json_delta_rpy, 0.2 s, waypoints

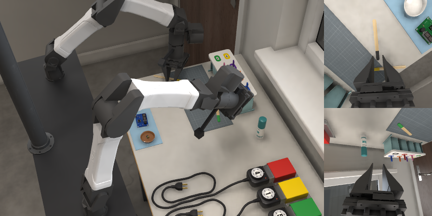R 552 -188 154, 72 30 -63, -27 95 15, 27. L 454 122 25, -16 -19 -97, -77 64 0, 24. Camera 79 -955 1171, 20 63 -75, 94 -35 -5

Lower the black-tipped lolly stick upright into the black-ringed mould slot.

{"left": {"position": {"x": -0.7, "y": 0.2, "z": -8.4}, "rotation": {"roll": -0.1, "pitch": 0.4, "yaw": 0.0}, "grip": 0.25}}
